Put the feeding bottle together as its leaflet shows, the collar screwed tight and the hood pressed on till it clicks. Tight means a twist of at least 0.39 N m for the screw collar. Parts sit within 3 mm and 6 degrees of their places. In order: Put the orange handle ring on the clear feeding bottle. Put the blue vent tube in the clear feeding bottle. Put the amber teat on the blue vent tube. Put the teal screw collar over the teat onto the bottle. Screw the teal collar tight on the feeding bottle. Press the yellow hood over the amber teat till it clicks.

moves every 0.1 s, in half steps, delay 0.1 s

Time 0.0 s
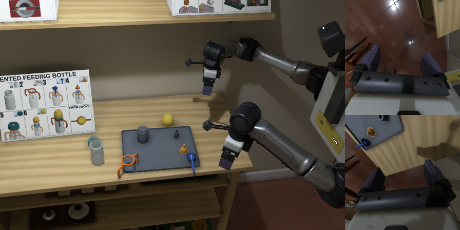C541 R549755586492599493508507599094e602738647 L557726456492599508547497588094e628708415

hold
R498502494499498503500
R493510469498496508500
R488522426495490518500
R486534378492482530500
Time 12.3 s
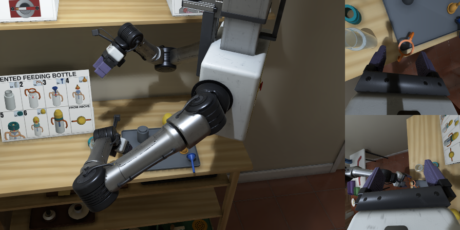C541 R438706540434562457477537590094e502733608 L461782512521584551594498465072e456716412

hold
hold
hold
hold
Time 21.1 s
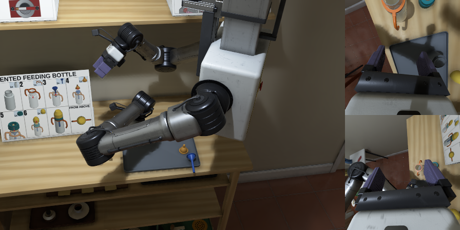C541 R438706540434562457477537590094e502733608 L466778530461592496532518593077e447723459

L621522513487552477500
L621524513491552480500
L620524512491552480500
L620524512492552481500e528522558
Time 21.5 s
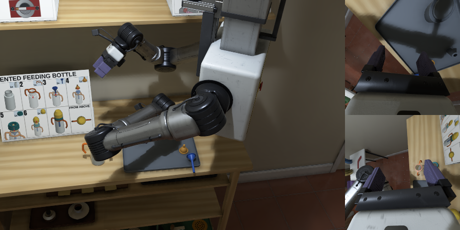C541 R438706540434562457477537590094e502733608 L492783533475597499567518572077e451729469

L618526513495552482500e532522560
L618530513496554481500
L616538512499554481500
L607544511500552483500
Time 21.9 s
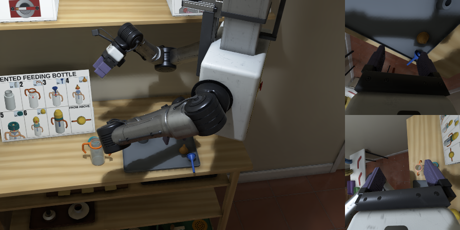C541 R438706540434562457477537590094e502733608 L518790536489599502591509539077e458734482

L584544510500542486500
L558538506502530489500
L528522502503518493500
hold
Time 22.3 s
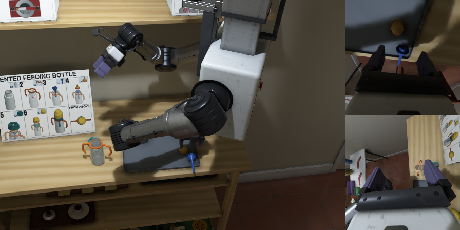C541 R438706540434562457477537590094e502733608 L534798537499600505599500512077e467740490

L500500500
hold
L500504500500498500460
L499522503500498500460
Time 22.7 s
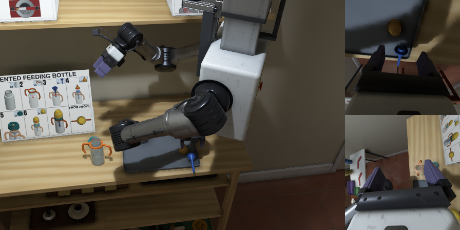C541 R438706540434562457477537590094e502733608 L534799537500600505599500511077e467740490

L498540504497498499460
L499546503
L499542503500498500465
L498536501e507508500
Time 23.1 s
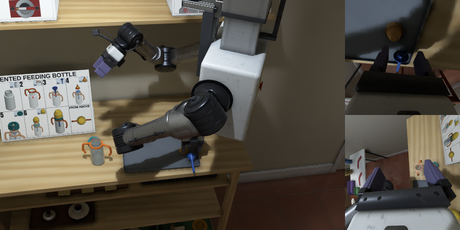C541 R438706540434562457477537590094e502733608 L534807538500600504599500512056e469743489

L500528500
L498514501
hold
hold
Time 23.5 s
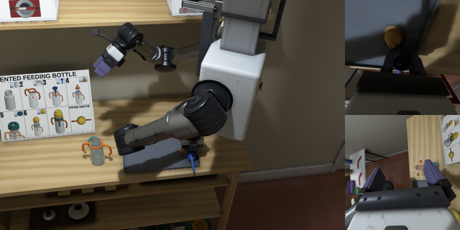C541 R438706540434562457477537590094e502733608 L534811538500600504599500513035e471744489

L500500500
hold
hold
hold
L500500500500500500465
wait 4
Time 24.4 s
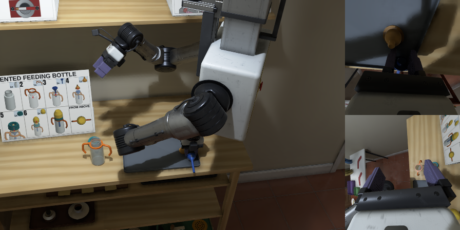C541 R438706540434562457477537590094e502733608 L534812538500600504599500513025e471744489

hold
L500494500
L499470506
L498438511
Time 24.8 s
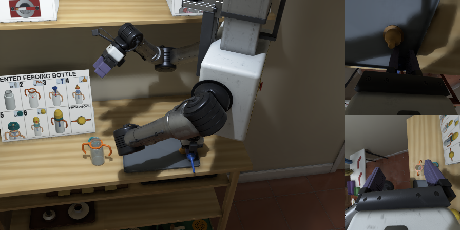C541 R438706540434562457477537590094e502733608 L534811538500600504599500513020e471744489

L498408511
L496394505
L481392496509502499500
L457400491519506496500
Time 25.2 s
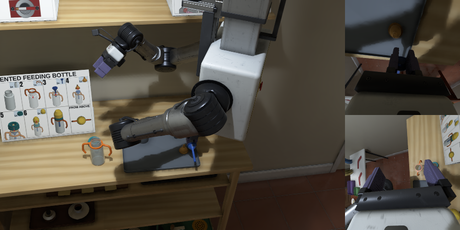C541 R438706540434562457477537590094e502733608 L533793540500600505599500513020e466738492

L430418483533508494500e424438426
L410436479541510493500
L399452477549510493500
L394460476551510494500
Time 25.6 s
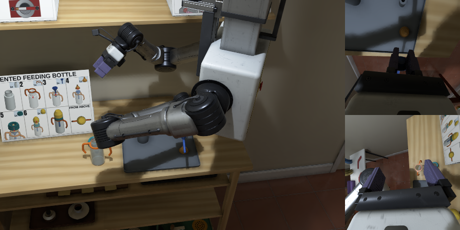C541 R438706540434562457477537590094e502733608 L520775537504596526600494506020e452726478

L392464475553512495500e470444316
L391464473554512497500e491440322
L391466473554510497500e520460325
L391466473552508498500e544482338
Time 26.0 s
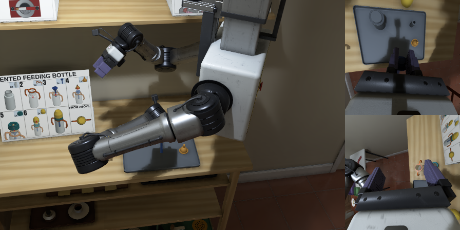C541 R438706540434562457477537590094e502733608 L498767532512579560599489495020e444714440

L393468472552508498500e545480369
L391468473552508498500
L389468473553506500500
L386470472550504502500
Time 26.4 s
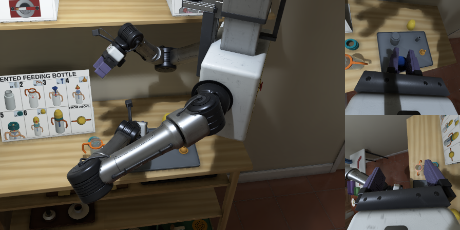C541 R438706540434562457477538590094e502733608 L475760526518551584598491484020e451706413

L389478473544502501500e490454500
L396486472540502499500
L415496476530502498500
L436500481522502500500
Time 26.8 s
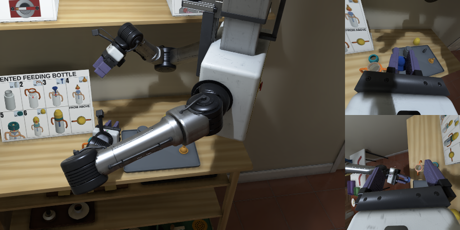C541 R438706540434562457477537590094e502733608 L450755520519520596598498481020e450696411

L465500492
L489500498
hold
hold
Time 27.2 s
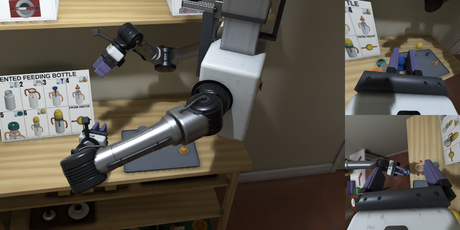C541 R438706540434562457477537590094e502733608 L442755517520511597598500480020e449697413

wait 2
L501502502
hold
L501500502
hold
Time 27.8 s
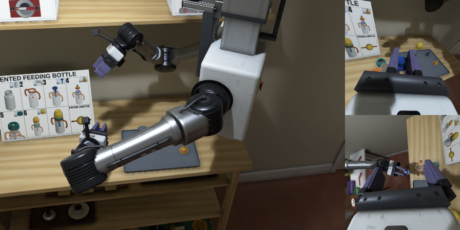C541 R438706540434562457477537590094e502733608 L442755518520511597598500480020e449697413

hold
L484502519
L466504536
L457504547502500499500
L459508546
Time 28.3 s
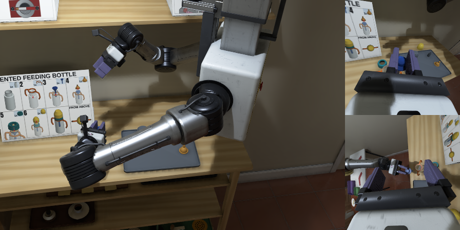C541 R438706539434562457477537590094e502733608 L438755521520511597598500480020e447697417

L473530531
L486550515
L496560505
L498560501
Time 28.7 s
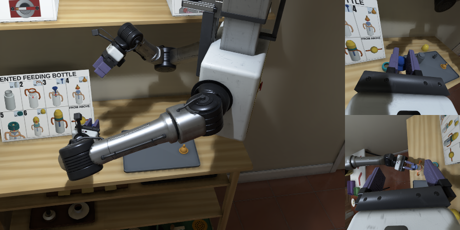C541 R438706540434562458477537590094e502733608 L432761528520510597598499479020e444702427

L500552500
L500538500
L500520500
hold
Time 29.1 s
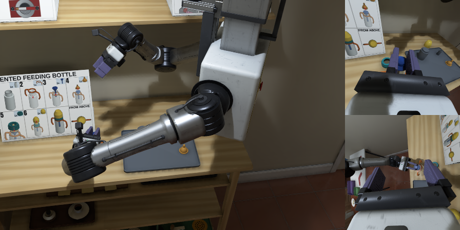C541 R438706540434562457477537590094e502733608 L432772528520510597598499480020e445709431

hold
hold
hold
L500510500
L500518500
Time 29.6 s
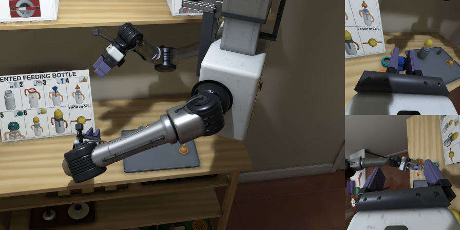C541 R438706540434562457477537590094e502733608 L432773528520510597598499480020e445710431

L500520500
L500518500
L500518500
L500514500
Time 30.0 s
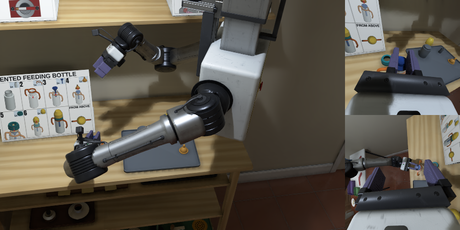C541 R438706540434562457477537590094e502733608 L432777528520510597598499480020e446712433

L500508500
hold
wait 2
L500500500500500500527
hold
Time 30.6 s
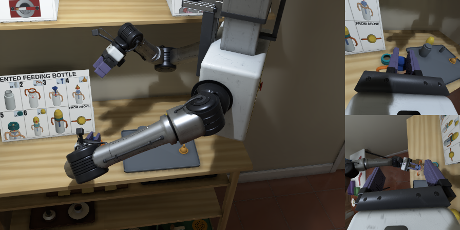C541 R438706540434562457477537590094e502733608 L432779528520510597598499480020e446714434

hold
hold
hold
hold
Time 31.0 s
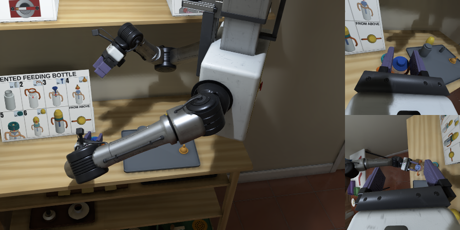C541 R438706540434562457477537590094e502733608 L432779528520510597598499480044e446714434

L501484497
L499454491
L513440486497500502500
L541444489488504508500
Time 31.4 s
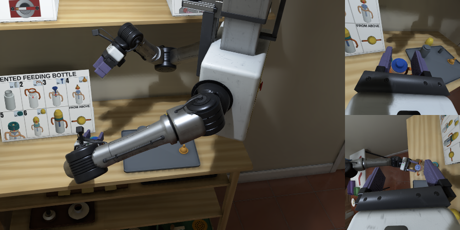C541 R438706540434562457477537590094e502733608 L432775528520510597598499480047e445711431

L574470502481508511500
L596500516476508514500
L609524524471510515500
L612532525471512515500
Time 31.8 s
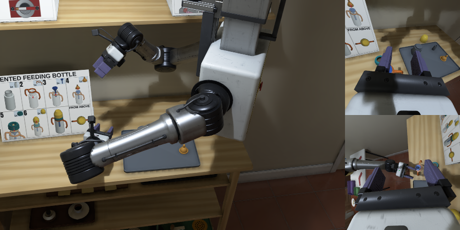C541 R437706540434562457477537590094e502733608 L446768528522524594597504476047e445702424

L609534524473514514500
L609536524473514514500
L610534526473514514500
L612536525472514512500e513562533
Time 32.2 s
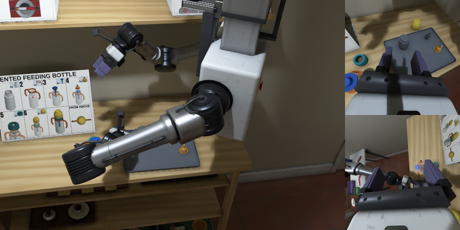C541 R438706540434562457477537590094e502733608 L470775533527545585593509466047e445708428

L611536523474516511500e516566540
L610536521474518511500e514564556
L606536524474518511500e511556572
L606538524474518508500e514552587
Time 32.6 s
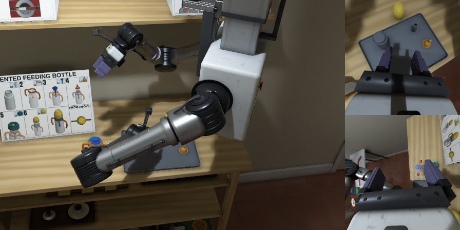C541 R438706540434562457477537590094e502733608 L494783538532564570588509453047e448721437

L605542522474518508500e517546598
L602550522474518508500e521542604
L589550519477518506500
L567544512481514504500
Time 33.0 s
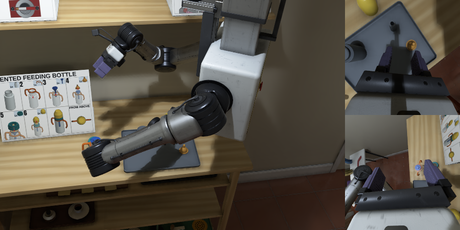C541 R438706540434562457477537590094e502733608 L516792543535578552580504440047e452732457

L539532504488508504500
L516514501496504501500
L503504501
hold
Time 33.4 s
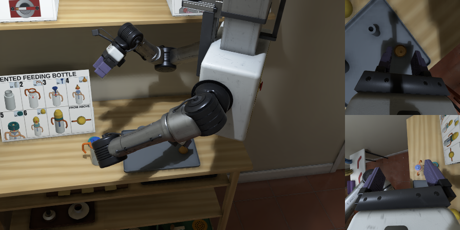C541 R438706540434562457477537590094e502733608 L526799545537583542575500434047e456736468

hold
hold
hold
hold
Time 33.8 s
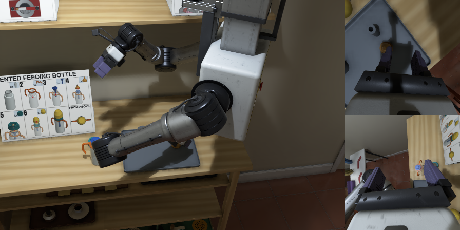C541 R438706540434562457477537590094e502733608 L526799545537583542575500434047e456736468

hold
L484494516500496500500
L465488534500490500500
L451482549502486499500e488478518
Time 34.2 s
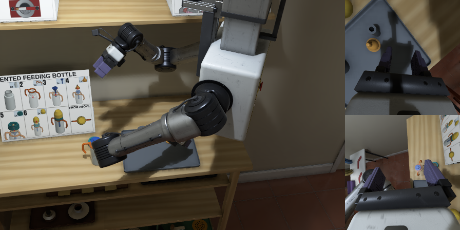C541 R438706539434562457477538590094e502733608 L525799546537583543576500435047e456736468

L448482551502486499500e488476521
L460500540500490500500e495488518
L474522525500494500500e504502512
L488520511e505504507
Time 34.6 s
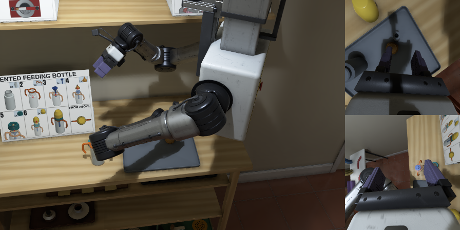C541 R437706540434562458477537590094e502733608 L515796555533582546582500442047e454732472

hold
L500500500
hold
L499502503
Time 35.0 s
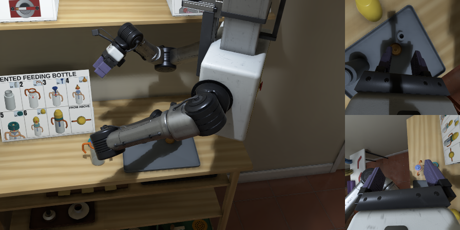C541 R438706540434562457477537590094e502733608 L514799557533582547582500443047e454732473

L489510515
L482518527
L488526525
L501532516
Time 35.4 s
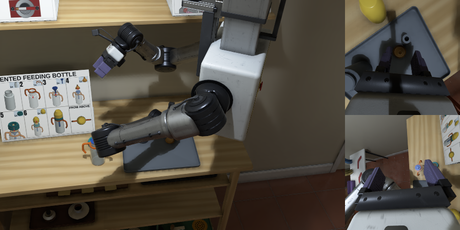C541 R438706540434562457477537590094e502733608 L511802561533582547582500443047e455732476

L507534510
L507534510
L506532508e515516511
L506528508e514514510
